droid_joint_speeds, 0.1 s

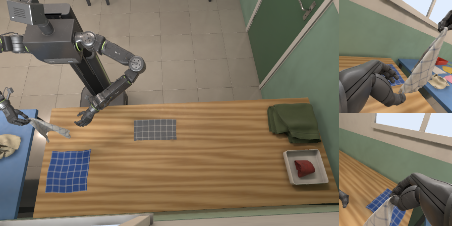R joints 143 40 -142 113 107 -17 55, 532 -87 1152, 0 49 -87, 97 23 13, 0, tips 12 39 102, 18 46 105, 4 46 104, -11 42 102, -23 44 91. L joints 71 66 -95 120 61 -8 78, 472 96 986, -8 -85 -53, -99 12 -5, 34, tips 12 -16 104, 18 -62 105, 3 -62 105, -10 -63 102, -23 -65 92. Torso joints 740. Base. Camera 967 634 2217, -38 2 -92, 4 100 0

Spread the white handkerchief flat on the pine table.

[0.00, 0.00, 0.00, 0.00, 0.00, 0.00, 0.00, 1.00, 0.000, 0.000, 0.000, 0.000, 0.000, 0.000, 0.000, 0.000, 0.000, 0.000, 0.000, 0.000, 0.000, 0.000, 0.000, 0.00, 0.00, 0.00, 0.00, 0.00, 0.00, 0.00, 0.58, 0.000, 0.000, 0.000, 0.000, 0.000, 0.000, 0.000, 0.000, 0.000, 0.000, 0.000, 0.000, 0.000, 0.000, 0.000, 0.000, 0.000, 0.000, 0.00]
